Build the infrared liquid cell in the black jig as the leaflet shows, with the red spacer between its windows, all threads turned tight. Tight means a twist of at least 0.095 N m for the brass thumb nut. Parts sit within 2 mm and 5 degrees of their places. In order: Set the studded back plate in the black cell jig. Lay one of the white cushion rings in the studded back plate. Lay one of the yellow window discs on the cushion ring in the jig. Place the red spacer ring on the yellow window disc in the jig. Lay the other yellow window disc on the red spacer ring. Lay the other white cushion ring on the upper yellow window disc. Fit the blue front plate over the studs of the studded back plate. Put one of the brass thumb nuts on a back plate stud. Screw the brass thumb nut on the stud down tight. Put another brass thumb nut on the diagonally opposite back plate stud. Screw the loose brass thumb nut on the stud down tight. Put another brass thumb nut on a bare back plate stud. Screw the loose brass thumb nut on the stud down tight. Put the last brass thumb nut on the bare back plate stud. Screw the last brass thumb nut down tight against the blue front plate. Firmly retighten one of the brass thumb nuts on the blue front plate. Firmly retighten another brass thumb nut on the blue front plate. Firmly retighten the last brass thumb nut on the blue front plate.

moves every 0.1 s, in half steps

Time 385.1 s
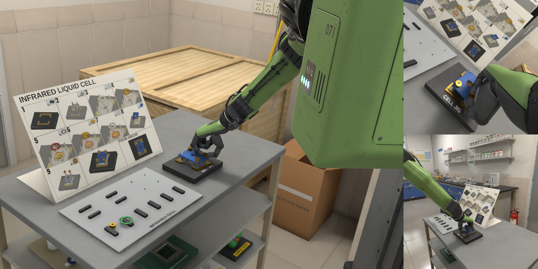C525 R515650536500600500409500542003t518534606i519559608m506545569r490541562e565547489

Rt502498499i499505499
Rt500498499i501504499
Rt495499500i504502500
Rt490501500i508498500
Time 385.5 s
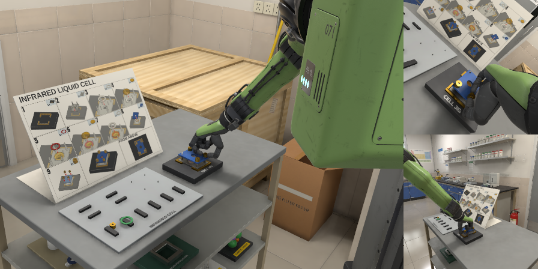C525 R515650536500600500409500542007t518532605i520563607m506545569r490541562e565547489

Rt489502500i510496500
Rt492503500i506495500
Rt498504500i501495500
Rt503507499i496493499
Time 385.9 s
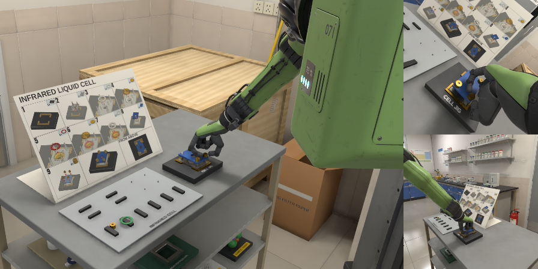C525 R515650536500600500409500542002t507535606i528558608m506545569r490541562e565547489

Rt505508498i495492498
Rt506505499i497495498
Ri497496498
Rt506504498
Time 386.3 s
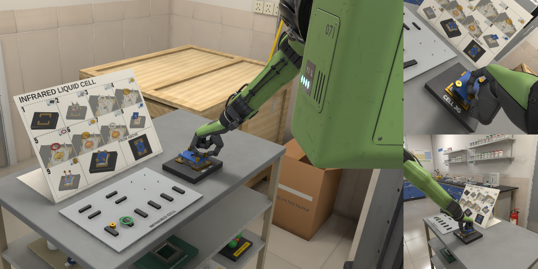C525 R515650536500600500409500542000t510537606i526556608m506545569r490541562e565547489

Rt507504497i496496497
Rt507504497i496496497
Rt507504497i496496497
Rt506505497i496495497
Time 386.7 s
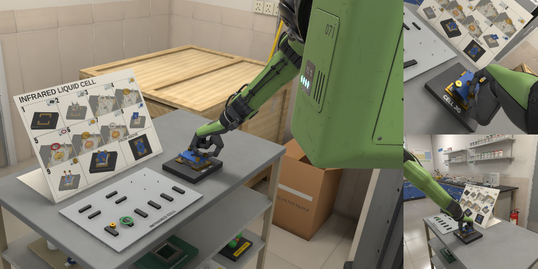C525 R515650536500600500409500542002t514535606i522558609m506545569r490541562e565547489

Rt506506497
hold
Rt502499499i499501499
Rt502498499i499504499
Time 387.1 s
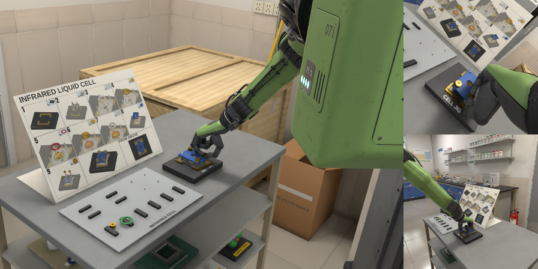C525 R515650537500600500409500542003t518534606i519559608m506545569r490541562e565547489

R500500498t501498499
Rt497499500i503503500
Rt492500500i507500500
Rt489501500i510497500
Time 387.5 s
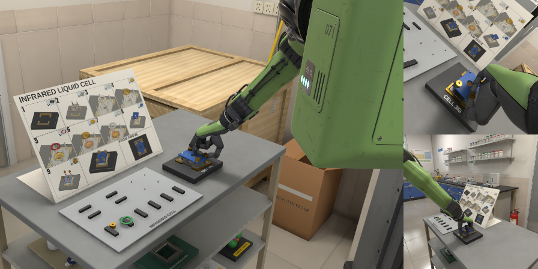C525 R515650536500600500409500542007t516532605i521563608m506545569r490541562e565547489

Rt491502500i508496500
Rt496504500i503495500
Rt501506500i498494499
Rt505508499i495492498
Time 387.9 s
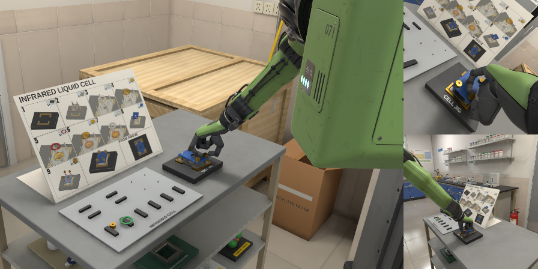C525 R515650536500600500409500542000t508536606i528557608m506545569r490541562e565547489

Rt506506499
hold
Rt506504498i497496497
Rt506504497i496496497
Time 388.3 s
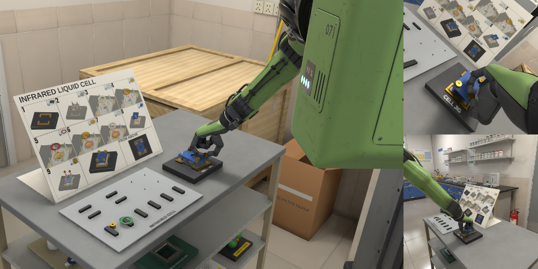C525 R515650536500600500409500542000t510537607i526556608m506545569r490541562e565547489

Rt507504497i496496497
Rt507504497i496496497
Ri496495497
Rt506505497i496495497
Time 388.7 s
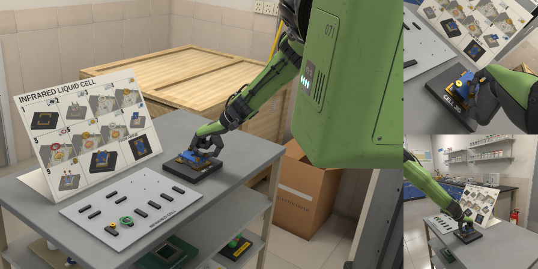C525 R515650536500600500409500542002t515535606i522558608m506545569r490541562e565547489

hold
Rt503499500i499500500
Rt502499499i500503499
Rt501498499i499505499
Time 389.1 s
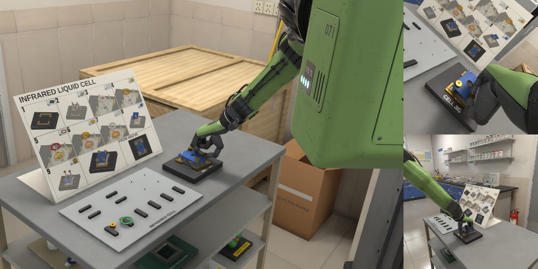C525 R515650536500600500409500542004t519533606i519560608m506545569r490541562e565547489

Rt499498499i501503499
Rt494499500i505501500
Rt490501500i509498500
Rt489502500i509496500
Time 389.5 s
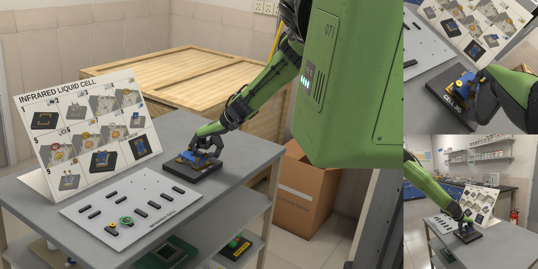C525 R515650536500600500409500542007t514532605i523563608m506545569r490541562e565547489

Rt493503500i505495500
Rt499505500i500494500
Rt504507499i496493498
Rt506508499i496493498
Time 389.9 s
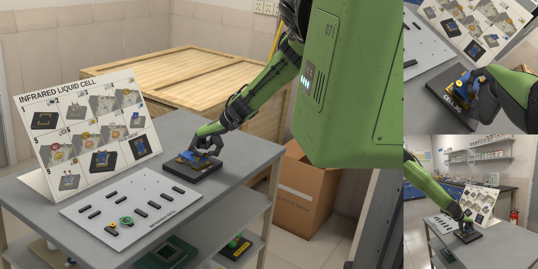C525 R515650536500600500409500542000t508537605i527556608m506545569r490541562e565547489

Rt506504499
Ri497495498
Rt506503498i496496497
Rt506504497i495496497
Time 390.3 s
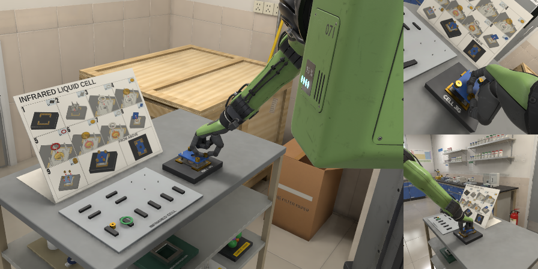C525 R515650536500600500409500542000t511536606i526557608m506545569r490541562e565547489

Rt507504497
Rt507505497i496495497
Rt506505497i497495497
Rt505506497
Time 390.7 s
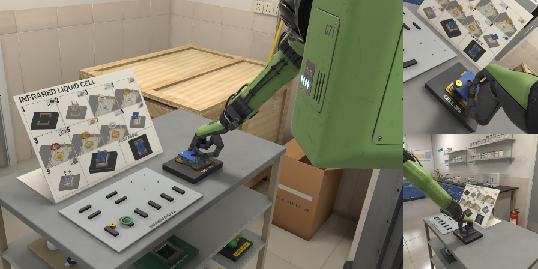C525 R515650536500600500409500542002t516535606i520559609m506545569r490541562e565547489

Rt504506497i499494497
Rt502499499i498501499
Rt502498499i499504499
Rt500498500
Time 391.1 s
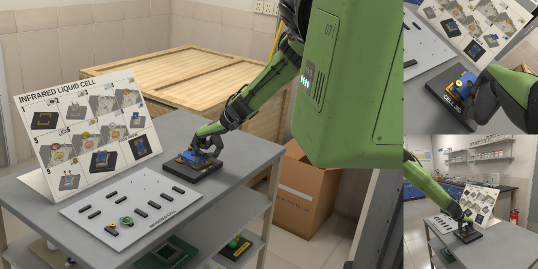C525 R515650536500600500409500542004t519533606i518560608m506545569r490541562e565547489

Rt497499500i504503500
Rt492500500i508500500
Rt489502500i510497500
Ri507496500
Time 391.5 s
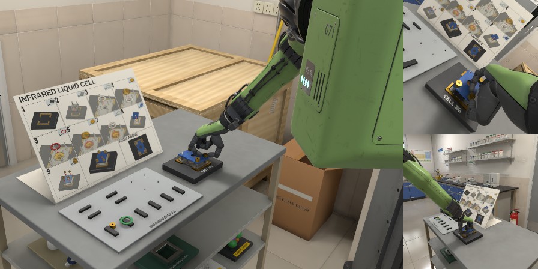C525 R515650536500600500409500542006t512533605i526562608m506545569r490541562e565547489

Rt497504500i502494500
Rt502506499i497493499
Rt505508498i495492497
Rt505505499
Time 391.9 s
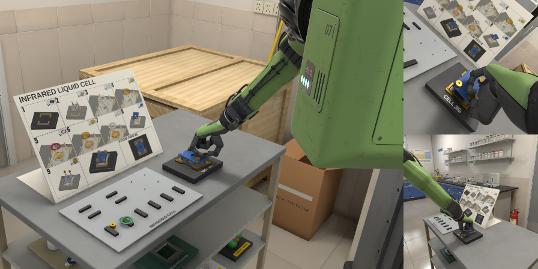C525 R515650536500600500409500542000t509537606i527556608m506545569r490541562e565547489

Rt505504499i497495498
Rt506504498i497495497
Rt506504498i496496497
Rt507504498i496496497
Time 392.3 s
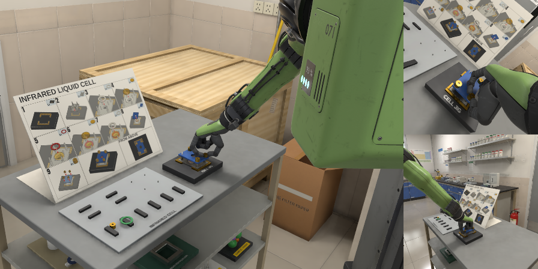C525 R515650536500600500409500542000t511536606i525557608m506545569r490541562e565547489

Rt507504497i495496497
Rt507505497
Ri497494497
Rt505506497
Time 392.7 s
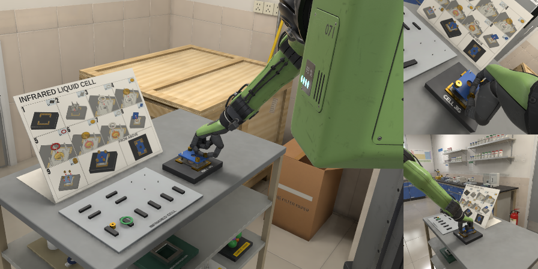C525 R515650536500600500409500542002t517534606i520559609m506545569r490541562e565547489

Rt502499499i498500499
Rt502498499i499504499
Rt501498499i499505499
Rt498498500i502503500
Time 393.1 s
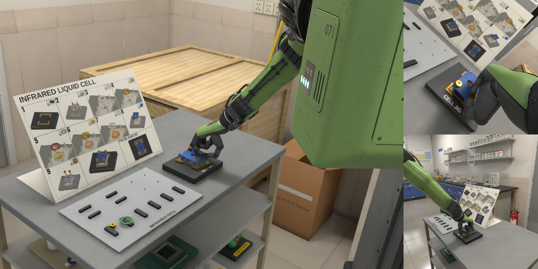C525 R515650536500600500409500542006t519532605i518562608m506545569r490541562e565547489

Rt493500500i506500500
Rt490501500i510497500
Rt490503500i509496500
Rt495503500i505495500
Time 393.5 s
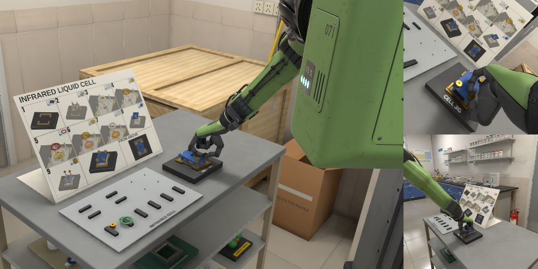C525 R515650536500600500409500542005t509533605i527561608m506545569r490541562e565547489

Rt500506500i499494499
Rt505507499i496492498
Rt506506499i495493498
hold
